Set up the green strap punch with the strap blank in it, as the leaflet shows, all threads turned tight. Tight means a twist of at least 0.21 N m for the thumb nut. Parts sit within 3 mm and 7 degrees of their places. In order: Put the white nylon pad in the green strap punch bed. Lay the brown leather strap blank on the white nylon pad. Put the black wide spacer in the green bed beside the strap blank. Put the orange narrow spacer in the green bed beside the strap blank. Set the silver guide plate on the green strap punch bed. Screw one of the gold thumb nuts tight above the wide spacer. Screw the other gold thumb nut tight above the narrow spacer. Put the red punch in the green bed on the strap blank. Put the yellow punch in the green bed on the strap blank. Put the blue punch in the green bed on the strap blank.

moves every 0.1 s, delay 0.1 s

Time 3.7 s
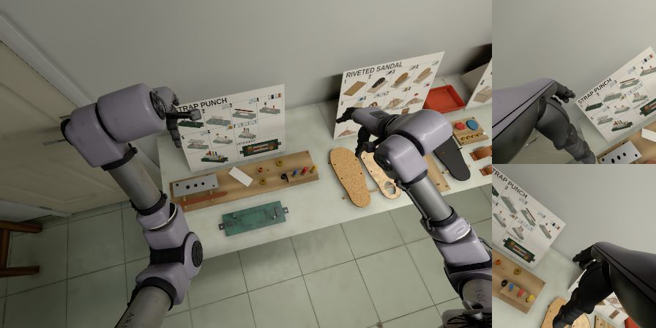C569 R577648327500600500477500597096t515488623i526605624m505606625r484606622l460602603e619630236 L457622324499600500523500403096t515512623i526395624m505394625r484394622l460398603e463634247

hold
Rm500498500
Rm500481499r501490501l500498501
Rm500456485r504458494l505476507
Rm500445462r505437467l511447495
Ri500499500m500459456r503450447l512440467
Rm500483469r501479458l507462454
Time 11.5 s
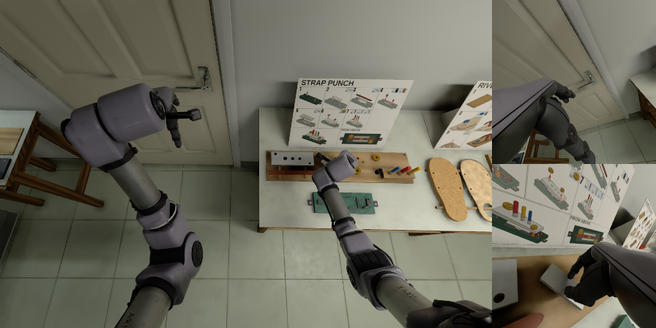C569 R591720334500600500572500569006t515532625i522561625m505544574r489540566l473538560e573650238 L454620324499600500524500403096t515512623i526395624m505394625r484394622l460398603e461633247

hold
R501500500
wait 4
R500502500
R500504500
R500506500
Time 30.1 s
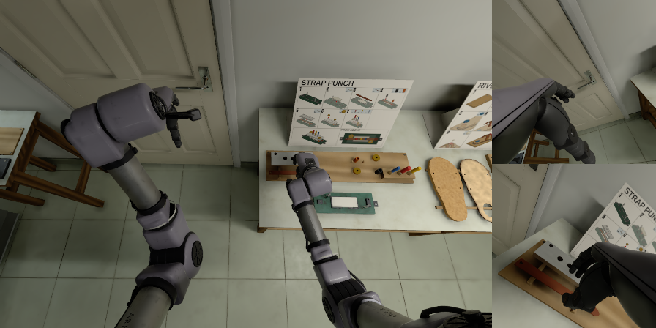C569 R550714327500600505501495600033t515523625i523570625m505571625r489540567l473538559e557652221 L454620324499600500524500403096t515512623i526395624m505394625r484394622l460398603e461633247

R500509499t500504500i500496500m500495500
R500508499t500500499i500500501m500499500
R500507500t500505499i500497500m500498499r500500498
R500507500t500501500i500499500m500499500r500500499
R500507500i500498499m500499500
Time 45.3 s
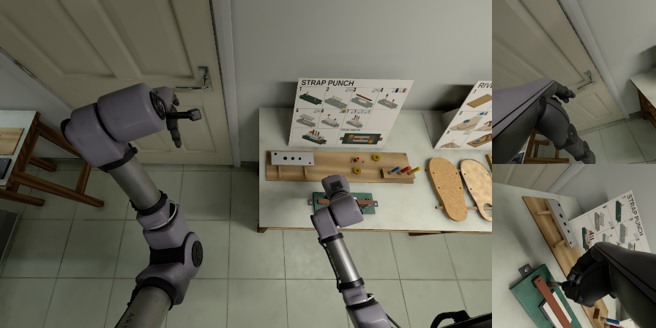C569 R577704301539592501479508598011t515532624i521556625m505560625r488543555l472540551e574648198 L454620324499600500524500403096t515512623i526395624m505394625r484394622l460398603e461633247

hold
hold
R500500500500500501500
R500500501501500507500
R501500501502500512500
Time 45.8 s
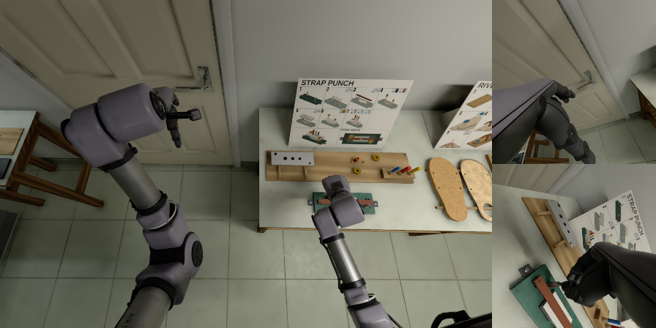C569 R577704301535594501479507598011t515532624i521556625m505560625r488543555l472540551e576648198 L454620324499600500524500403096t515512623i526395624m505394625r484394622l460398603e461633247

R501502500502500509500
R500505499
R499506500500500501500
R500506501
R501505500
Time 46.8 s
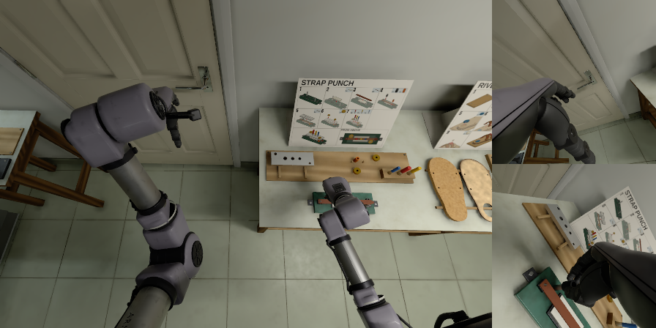C569 R577709301527596503479503598011t515532624i521556625m505560625r488543555l472540551e580647197 L454620324499600500524500403096t515512623i526395624m505394625r484394622l460398603e461633247

R500506499
R500506500
R500506500
R500506500
R500506500
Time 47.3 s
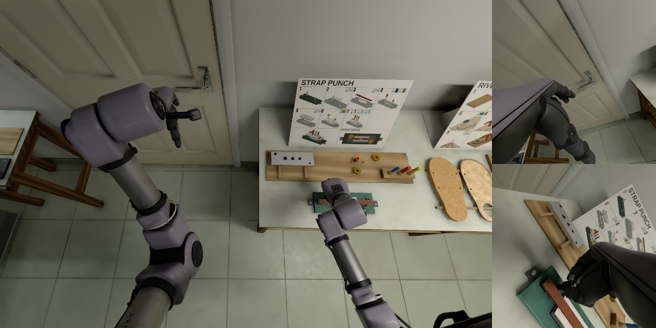C569 R577712301527596503479503598011t515532624i521556625m505560625r488543555l472540551e579647198 L454620324499600500524500403096t515512623i526395624m505394625r484394622l460398603e461633247

R500506500
R500506500
R500506500
R499506500
R500506500
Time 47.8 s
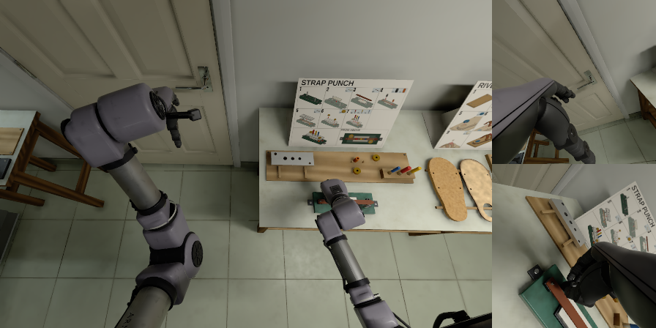C569 R577715301527596503479503598011t515532624i521556625m505560625r488543555l472540551e578648199 L454620324499600500524500403096t515512623i526395624m505394625r484394622l460398603e461633247

R500506500
R500506500
R500505500
hold
hold
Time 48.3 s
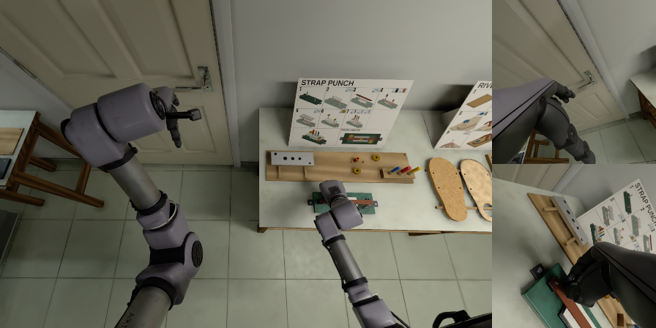C569 R577718301527596503479503598011t515532624i521556625m505560625r488543555l472540551e577648199 L454620324499600500524500403096t515512623i526395624m505394625r484394622l460398603e461633247

Rt501510497i500497499m500495498
Rt500504499i500498500m500498500
Rt500499500i500500499m500501500
Ri500500499
Rt500499500i500501500
Rm500501500
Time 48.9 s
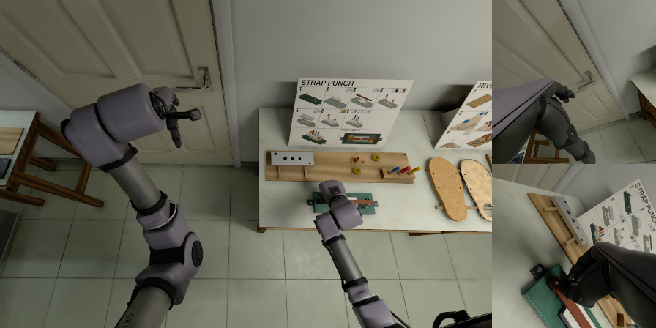C569 R577718301527596503479503598014t515530624i521557625m505561625r488543555l472540551e577648199 L454620324499600500524500403096t515512623i526395624m505394625r484394622l460398603e461633247

Rt500498500i500502500m500502500
Rt500494500i501506500m500506500r500499502l500499501
Rt500493500i501511500m500507500r500498505l500499504
Rt500496500m500505500r500497506l501498505
Rt500499500r500498507l501498505
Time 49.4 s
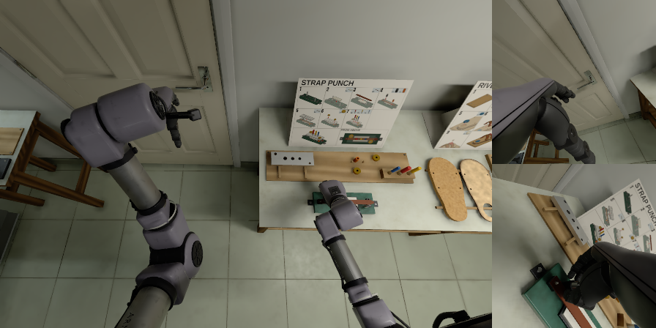C569 R577718301527596503479503598025t515525624i522563625m505567625r488542558l472539552e578648199 L454620324499600500524500403096t515512623i526395624m505394625r484394622l460398603e461633247

Rr500499505l500499505
Rr500500504
hold
hold
R500492500
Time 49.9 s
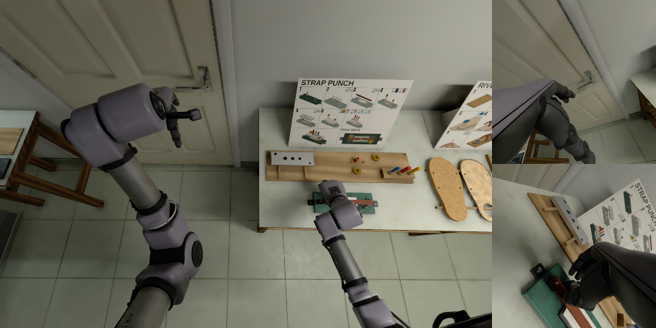C569 R577718301527596503479503598030t515524624i522569625m505569625r489540566l473538559e578648199 L454620324499600500524500403096t515512623i526395624m505394625r484394622l460398603e461633247

R501482501500501501500
R510475509500502503500
R521474521500504505500
R532478533500506506500
R537486538500506507500
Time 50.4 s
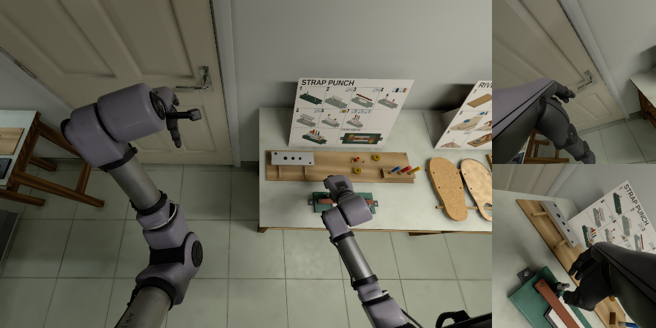C569 R583708306522598502482502598030t515524624i522569625m505569625r489540566l473538559e590646205 L454620324499600500524500403096t515512623i526395624m505394625r484394622l460398603e461633247

R540494540500506507500
R540499540500506507500
R540501541500507507500
R540503540501507507500
R538504537501506506500
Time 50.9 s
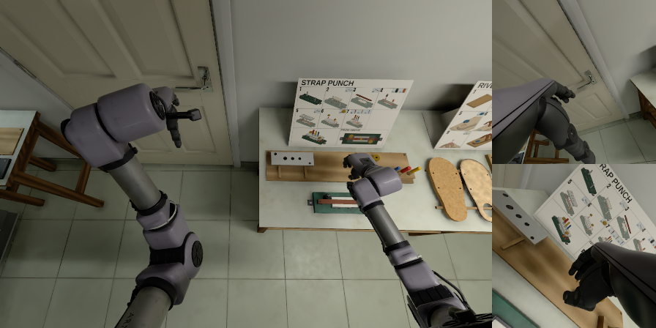C569 R600706325511599500492501600030t515524624i522569625m505569625r489540566l473538559e603641222 L454620324499600500524500403096t515512623i526395624m505394625r484394622l460398603e461633247

R534505533501505506500
R526504526501504504500
R520503520500504503500
R511503511500502502500
hold
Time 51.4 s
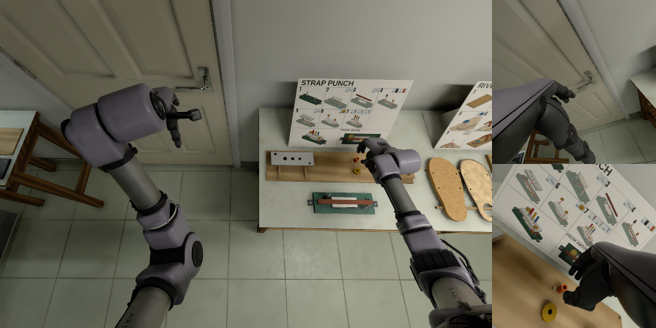C569 R616708341501600500501500600030t515524624i522569625m505569625r489540566l473538559e605637239 L454620324499600500524500403096t515512623i526395624m505394625r484394622l460398603e461633247

hold
hold
R500507501m500499500
R500515501t501502500i500499500
R499521500t501506499i500497499m500497499r500500499l500500499
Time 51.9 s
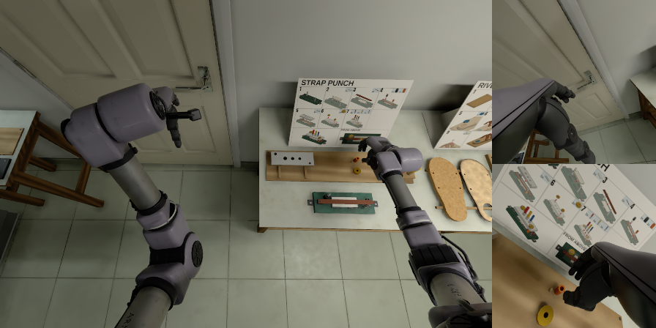C569 R617710342500600500502500600030t515524624i522569625m505568625r489540566l473538559e604637241 L454620324499600500524500403096t515512623i526395624m505394625r484394622l460398603e461633247

R499521500t500501500i500499500m500499500r500499500l500500501
R500518500t500504500i500498500m500498500r500500499l500500499
R500514500t500498501i500500501m500501501r500500501l500500501
Rm500501500
R500503499t500498500i500501500
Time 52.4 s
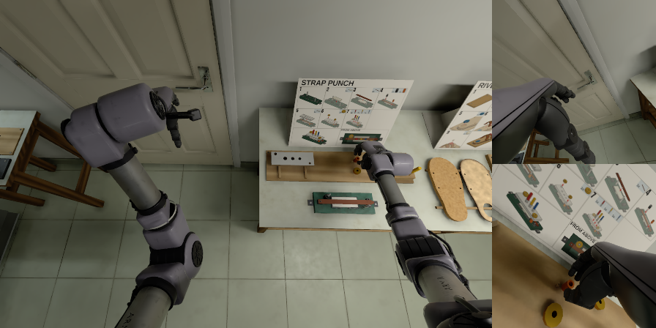C569 R617719342500600500501500600023t515528624i522567625m505566625r489540565l473538559e599639246 L454620324499600500524500403096t515512623i526395624m505394625r484394622l460398603e461633247

hold
hold
Rt500502500i500498500m500499500
Rt500505500i500495500m500495500
hold
Rt500504500i500495500m500495500
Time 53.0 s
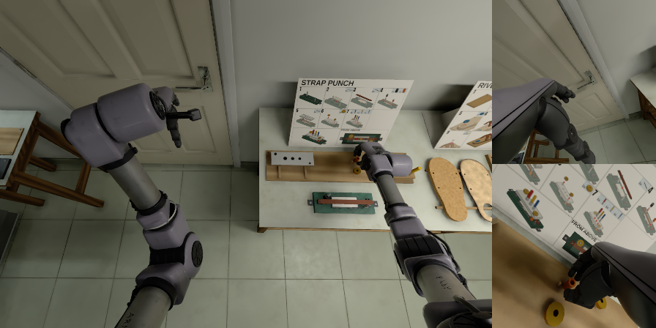C569 R617720342500600500502500600019t515530624i522563625m505564625r489540566l473538560e598639246 L454620324499600500524500403096t515512623i526395624m505394625r484394622l460398603e461633247

Rt500504500i500495500m500495500
Rt500504500i500495500m500495500
Rt500504500i499495500m500495500
Rt500499500i500499500m500498500
Rt500505499i500498499m500499499r500500499l500500499
Rt501510497i500496498m500497498r500500497l500500498
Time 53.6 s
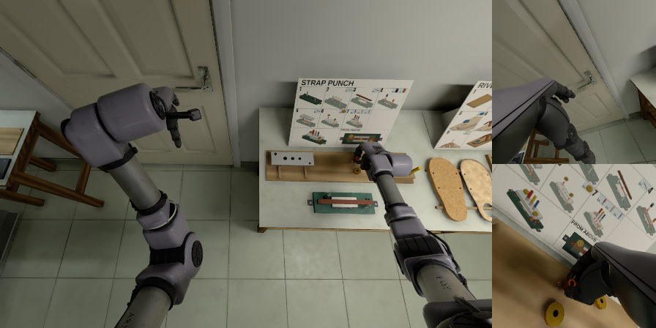C569 R617720342500600500502500600011t515532625i521559626m505558626r489540566l473538560e598639246 L454620324499600500524500403096t515512623i526395624m505394625r484394622l460398603e461633247

R500499500t501513496i500494498m500496498l500500497
R500490499500501500500m500495498r500500497
R500481496500502500500i499493498m500494498r500500497l500500498
R501477482500503500500r500500497l500500498
R500476469500505500500m500494497r500500497l500500498
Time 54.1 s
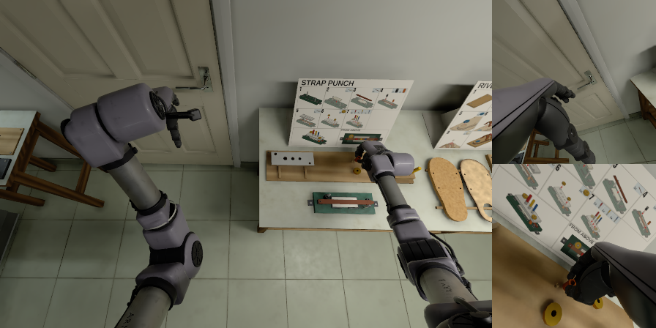C569 R617715341500600500503500600009t515535624i521558625m505558625r489540562l473538556e603638239 L454620324499600500524500403096t515512623i526395624m505394625r484394622l460398603e461633247

R498479457500506500500
R497482451500507500500t502511497i500494498r500501497l500501498
R497485449500507501500
R497488449500507501500
R497491449500507501500m500495498r500501498l500501498
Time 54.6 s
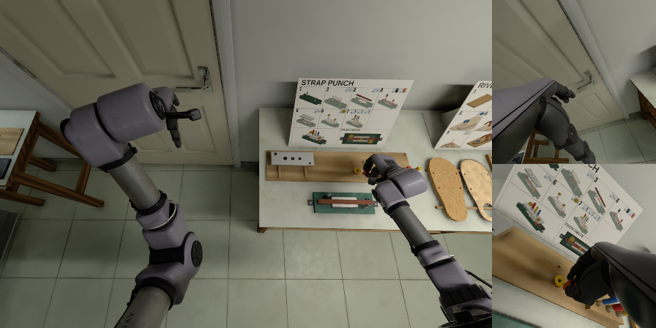C569 R616705320501600500514499599009t515534624i521558625m505558625r488541558l473538553e616632218 L454620324499600500524500403096t515512623i526395624m505394625r484394622l460398603e461633247

R497493448499507501500
R498495454499506501500
R498498461500505500500
R498503470500504500500
R499506478499503501500
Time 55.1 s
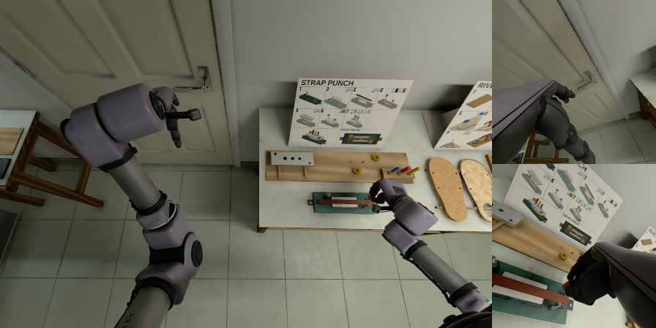C569 R615702294501600501526499597009t515534624i521558625m505558625r488542556l472539552e626617199 L454620324499600500524500403096t515512623i526395624m505394625r484394622l460398603e461633247

R500504489
hold
hold
hold
hold
R500501501501500501500
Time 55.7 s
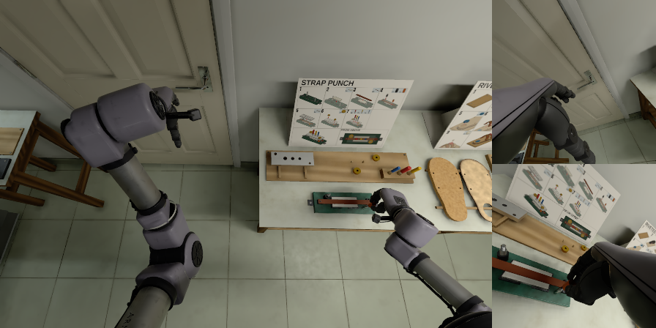C569 R614703290500600500528500596009t515534624i521558625m505558625r488542556l472539552e626616197 L454620324499600500524500403096t515512623i526395624m505394625r484394622l460398603e461633247

R500503502
R500505501
R499506500
R500506500
R500506500
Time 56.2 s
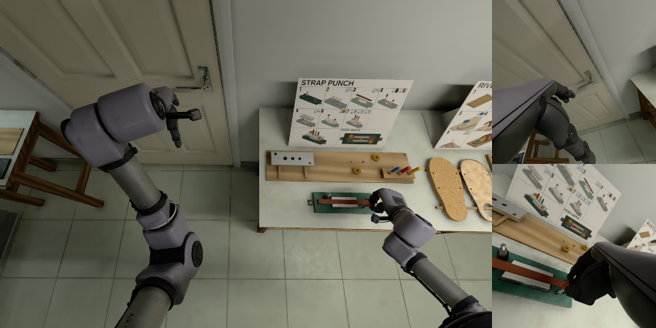C569 R614706291499600501528500596009t515534624i521558625m505558625r488542556l472539552e624619196 L454620324499600500524500403096t515512623i526395624m505394625r484394622l460398603e461633247

R500506500
R500506500
R500506500
R500506500
R500506500
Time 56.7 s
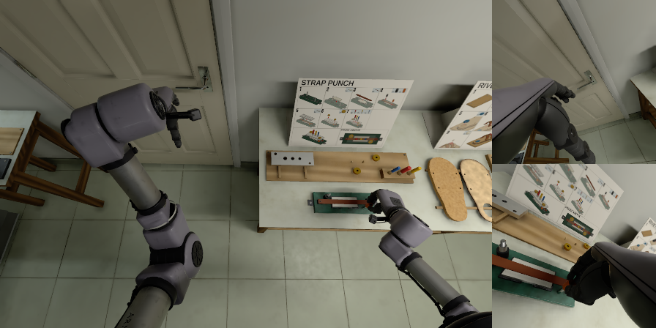C569 R614708291499600501528500596009t515534624i521558625m505558625r488542556l472539552e622621196 L454620324499600500524500403096t515512623i526395624m505394625r484394622l460398603e461633247

R500506500
R500506500
R500506500
R500506500
R500506500
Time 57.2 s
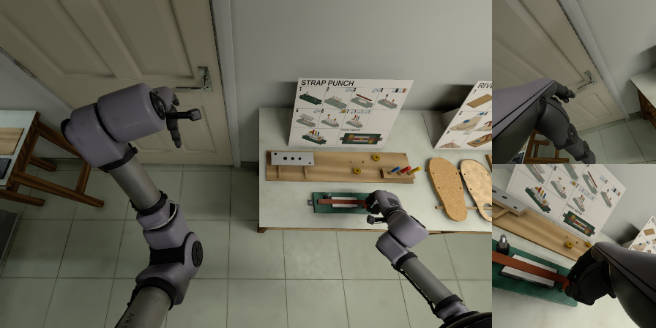C569 R614712291499600501528500596009t515534624i521558625m505558625r488542556l472539552e619624196 L454620324499600500524500403096t515512623i526395624m505394625r484394622l460398603e461633247

R500506500
R500506500
R500506500
R500505500
R500506500
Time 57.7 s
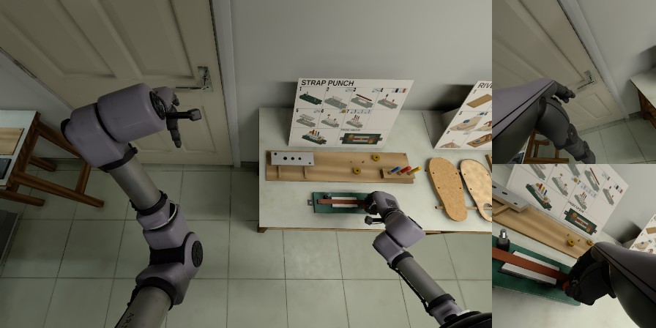C569 R614715291499600501528500596009t515534624i521558625m505558625r488542556l472539552e616627196 L454620324499600500524500403096t515512623i526395624m505394625r484394622l460398603e461633247

R500506500
R500506500
R500505500
R500504500
hold
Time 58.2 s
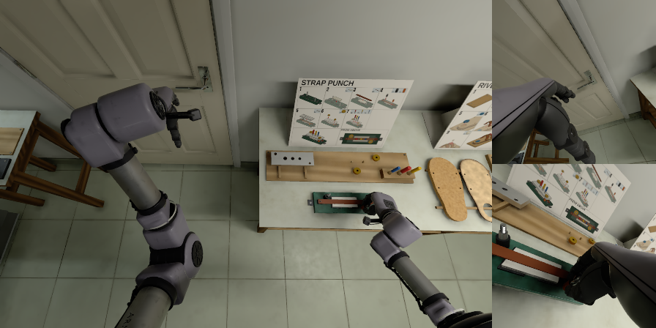C569 R614718291499600501528500596009t515534624i521558625m505558625r488542556l472539552e614629196 L454620324499600500524500403096t515512623i526395624m505394625r484394622l460398603e461633247

hold
Rt501511497i500495498m500496498r500501500l500501499
Rt501505499i500498499m500498499
Rt500499500i500501500m500501500r500499500l500499500
Rr500499500l500499501
Rt500499500
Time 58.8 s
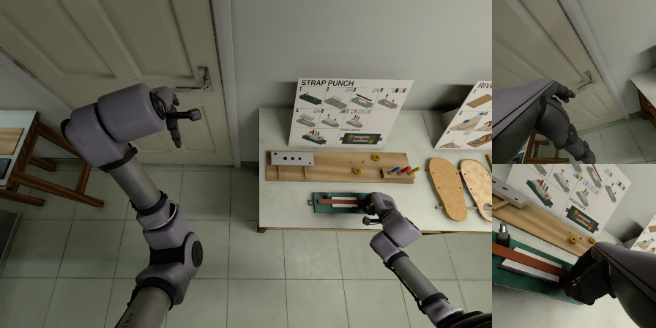C569 R614718291499600501528500596010t515533625i521559625m505559625r488543556l472540551e613629196 L454620324499600500524500403096t515512623i526395624m505394625r484394622l460398603e461633247

Ri500501500m500501500
Rt500498500i500502500m500502500
Rt500494500i501507500m500507500r500500502l500500501
Rt500491500i501509500m500509500r500499505l500499504
Rt500490500i501511500m500511500r500499505l500498505
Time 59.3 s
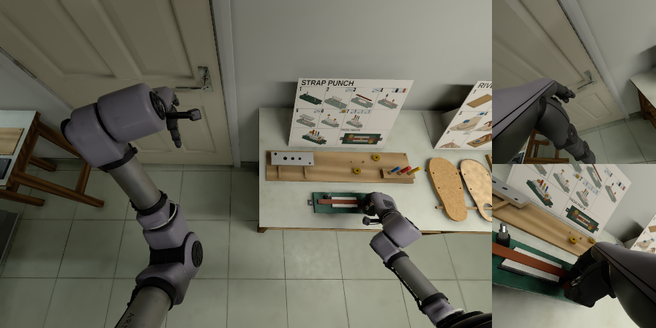C569 R614718291499600501528500596024t515527625i522565625m505566625r488541558l473539553e613629196 L454620324499600500524500403096t515512623i526395624m505394625r484394622l460398603e461633247

Rt500490500i501511500m500510500r500499506l500499505
Rt500490500i501511500m500511500r500499505l500500504
Rt500489500i501511500m500511500
Rt500488500i501511500m500511500r500500502
Rt500488500i501511500m500511500
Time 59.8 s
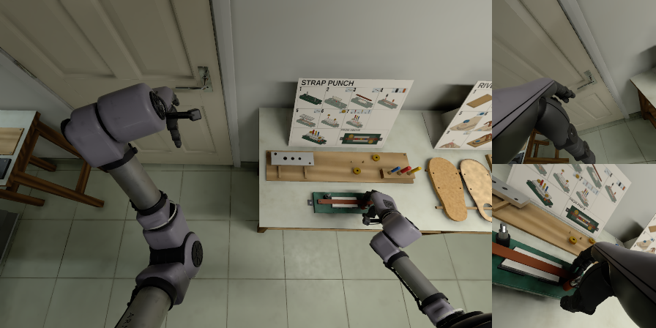C569 R614718291499600501528500596054t515513625i524581625m505581625r489540565l473538559e613629196 L454620324499600500524500403096t515512623i526395624m505394625r484394622l460398603e461633247

Rt500493500m500508500r500500501
hold
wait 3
R500499500
R498493501
R496484503
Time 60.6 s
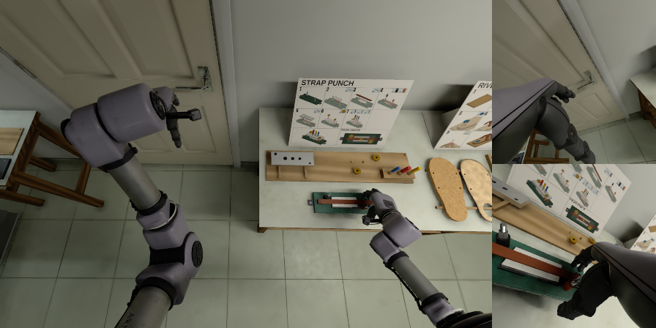C569 R614718291499600501528500596072t515504625i524590625m505590625r489540566l473538559e614629196 L454620324499600500524500403096t515512623i526395624m505394625r484394622l460398603e461633247

R486481512500498500500
R472485523500496500500
R459490532500496500500
R455493534500496499500
R455494535500495499500
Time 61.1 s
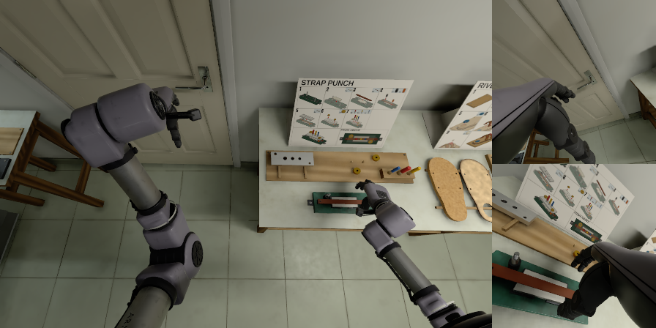C569 R601710301499600501523500597072t515504625i524590625m505590625r489540566l473538559e605637201 L454620324499600500524500403096t515512623i526395624m505394625r484394622l460398603e461633247

R456495535500495500500
R455496536500495500500
R455497535500495500500
R454498535500495500500
R456498534500495500500
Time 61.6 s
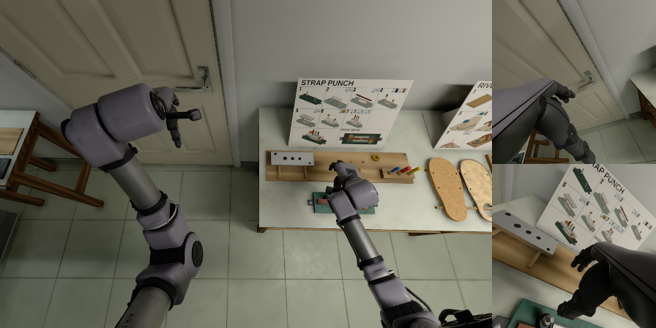C569 R578708319499600501514500599072t515504625i524590625m505590625r489540566l473538559e581650216 L454620324499600500524500403096t515512623i526395624m505394625r484394622l460398603e461633247

R455498535500495500500
R455499535500495500500
R457501533500495499500
R462502530500496499500
R471504523500497500500
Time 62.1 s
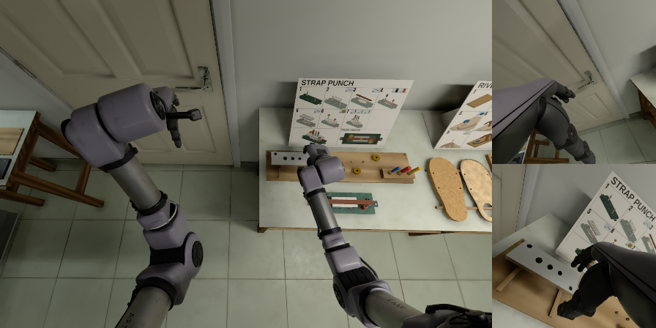C569 R557708335500600500506500600072t515504625i524590625m505590625r489540566l473538559e563652230 L454620324499600500524500403096t515512623i526395624m505394625r484394622l460398603e461633247

R479506516500497500500
R489505508
R495502503
hold
hold
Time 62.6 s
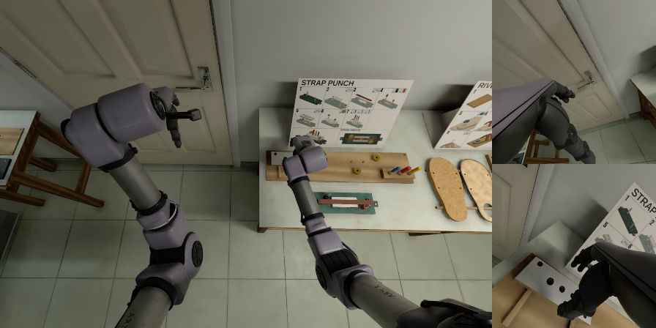C569 R548710342501600500502500600072t515504625i524590625m505590625r489540566l473538559e554650238 L454620324499600500524500403096t515512623i526395624m505394625r484394622l460398603e461633247

hold
R501508500
R500515500
R500520500
R500521500
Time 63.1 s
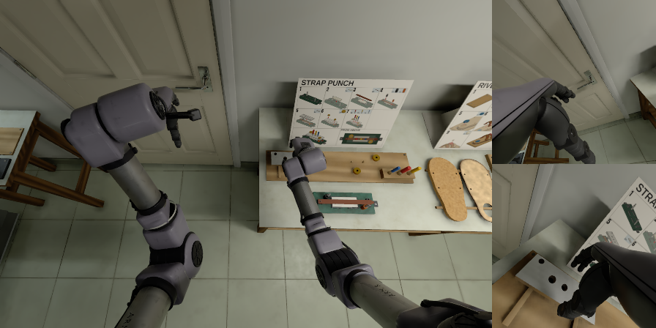C569 R548714342501600500502500600072t515504625i524590625m505590625r489540566l473538559e554650239 L454620324499600500524500403096t515512623i526395624m505394625r484394622l460398603e461633247

R500519500
R500514500
R500508500
R500503500
hold
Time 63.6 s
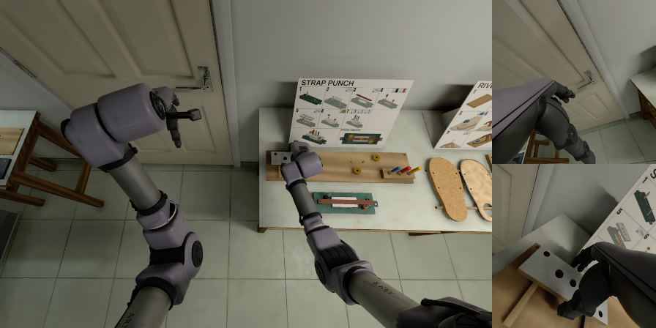C569 R548721342501600500502500600072t515504625i524590625m505590625r489540566l473538559e554650241 L454620324499600500524500403096t515512623i526395624m505394625r484394622l460398603e461633247

hold
Rt500502500i500497500m500496500
Rt500503500i500495500m500495500
Rt500503500m500495500
Rt500503500i500495500m500495500
Rt500503500i500495500m500495500
Rt500503500i500495500m500495500
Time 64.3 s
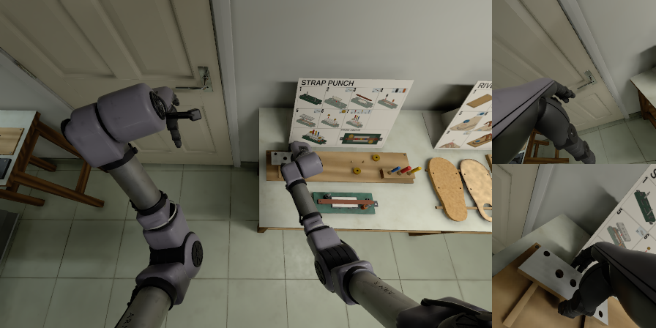C569 R548721342501600500502500600063t515507625i524585625m505585625r489540566l473538559e554650241 L454620324499600500524500403096t515512623i526395624m505394625r484394622l460398603e461633247

Rt500503500i500495500m500495500
Rt500503500i500501500m500501500
Rt500502500i500499500m500499500
Rt501511500i500495500m500495499r500500498l500500499
Rt501518498i499490499m500489498r500500497l500500497
Rt501521497i499489498m500489497r500500497
R501495499t501522496i499488498m500487497r500500497
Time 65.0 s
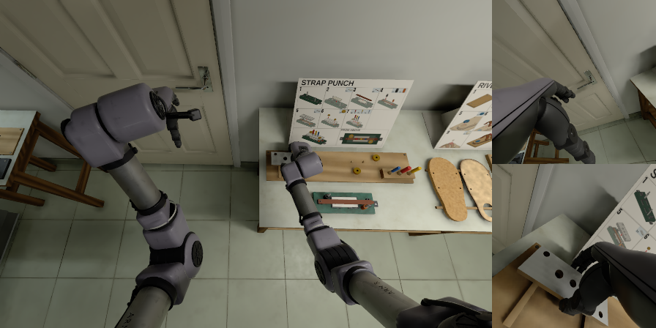C569 R548721342501600500502500600055t515511625i524580625m505581625r489540564l473538557e554650241 L454620324499600500524500403096t515512623i526395624m505394625r484394622l460398603e461633247

R504485497t501522497i499488499r500500497l500500498
R512477490i499488499r500500497l500500498
R523473481r500500497l500500498
R531476471r500501497l500501498
R537479466
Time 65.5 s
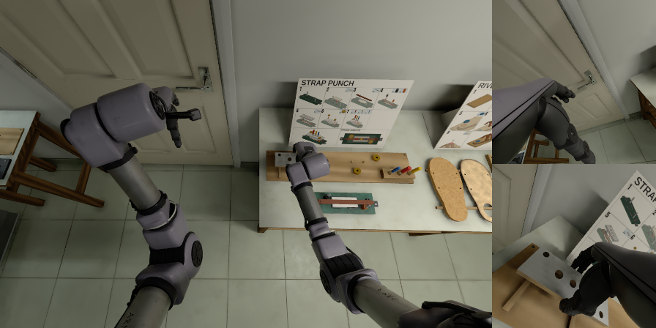C569 R554713336501600500502500600054t514510624i523580625m505580625r489540559l473538554e562652230 L454620324499600500524500403096t515512623i526395624m505394625r484394622l460398603e461633247

R539483464t502523497r500501498l500501498
R540485464
R539487464
R540489463r500501499l500501499
R541492462
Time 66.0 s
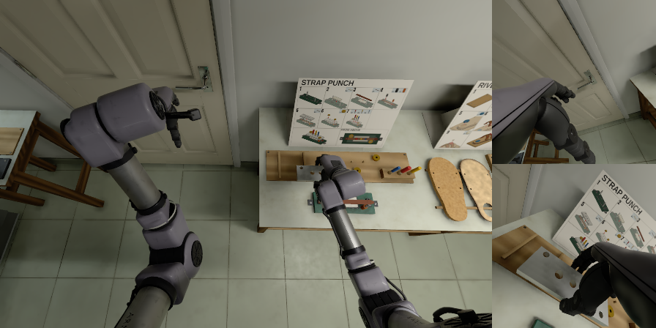C569 R572705319501600500502500600054t514510624i523580625m505580625r488541557l472539552e580650214 L454620324499600500524500403096t515512623i526395624m505394625r484394622l460398603e461633248

R541494462
R538497465
R533501470
R526506476
R518511483
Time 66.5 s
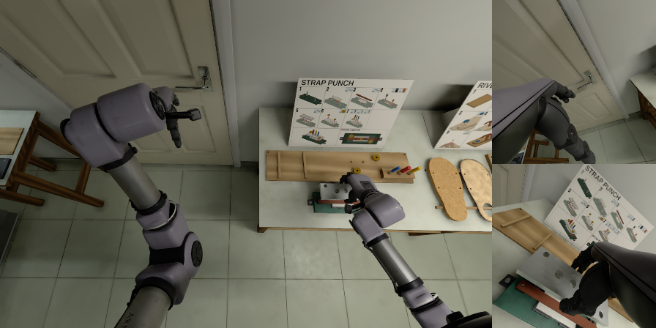C569 R592703301501600500502500600054t514510624i523580625m505580625r488542556l472540551e608635199 L454620324499600500524500403096t515512623i526395624m505394625r484394622l460398603e461633248

R509510491
R504505496
R501500500
hold
hold
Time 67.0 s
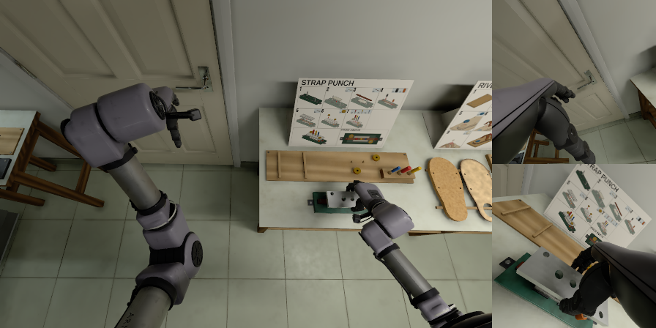C569 R597707296500600500502500600054t514510624i523580625m505580625r488542556l472540551e612631196 L454620324499600500524500403096t515512623i526395624m505394625r484394622l460398603e461633247

R500499501
R500500502501501500500
R499502502
R499504501
R500505500
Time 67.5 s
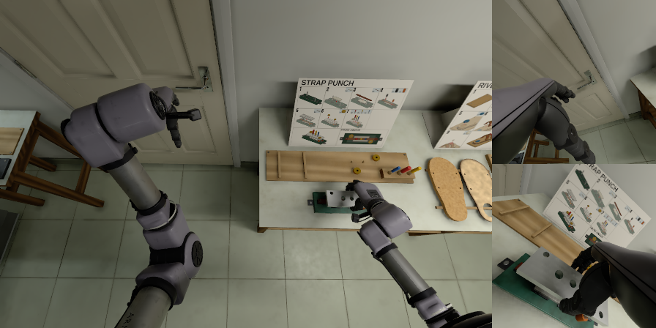C569 R597708296500600501503499600054t514510624i523580625m505580625r488542556l472540551e611632196 L454620324499600500524500403096t515512623i526395624m505394625r484394622l460398603e461633247

R501505500
R500505500
R500505500
R500504500
R500504501
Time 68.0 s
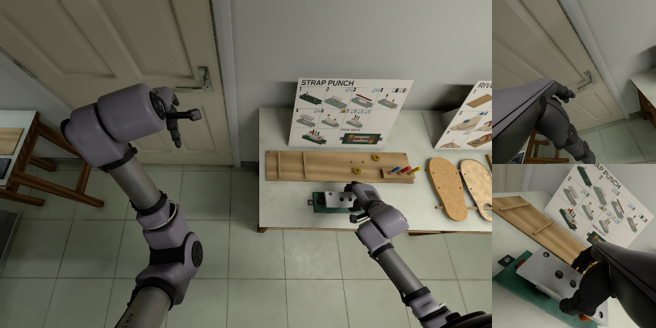C569 R597711296500600501503499600054t514510624i523580625m505580625r488542556l472540551e608634197 L454620324499600500524500403096t515512623i526395624m505394625r484394622l460398603e461633247

R500505501
R500505500
R501504500
R501505500
R500505500
